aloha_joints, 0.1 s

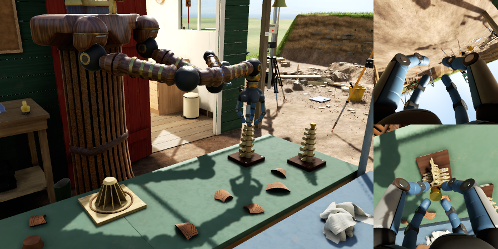R joints -2 80 -82 65 77 -93 65, 730 184 231, 1 0 -100, 100 3 1, 44, tips 0 -32 179, 31 0 179, 0 32 179, -32 0 179. L joints 2 65 86 122 -27 -80 -133, 430 851 305, 38 66 -64, -92 34 -20, 48, tips 0 34 179, 34 0 179, 0 -34 179, -34 0 179. Torso joints 398. Base. Camera 1078 -1436 769, -38 87 -33, 92 40 0
[0.035, 1.129, 1.499, 2.132, -0.473, -1.388, -2.320, 0.25, 0.000, 0.034, 0.179, 0.034, 0.000, 0.179, 0.000, -0.034, 0.179, -0.034, 0.000, 0.179, -0.042, 1.396, -1.427, 1.137, 1.342, -1.617, 1.130, 0.23, 0.000, -0.032, 0.179, 0.031, 0.000, 0.179, 0.000, 0.032, 0.179, -0.032, 0.000, 0.179, 0.398, 0.000, 0.000, 0.000]

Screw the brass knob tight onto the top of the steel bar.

[0.035, 1.129, 1.499, 2.132, -0.473, -1.388, -2.320, 0.25, 0.000, 0.034, 0.179, 0.034, 0.000, 0.179, 0.000, -0.034, 0.179, -0.033, 0.000, 0.179, -0.042, 1.396, -1.426, 1.137, 1.342, -1.618, 1.136, 0.21, 0.000, -0.029, 0.179, 0.029, 0.000, 0.179, 0.000, 0.029, 0.179, -0.030, 0.000, 0.179, 0.398, 0.000, 0.000, 0.000]
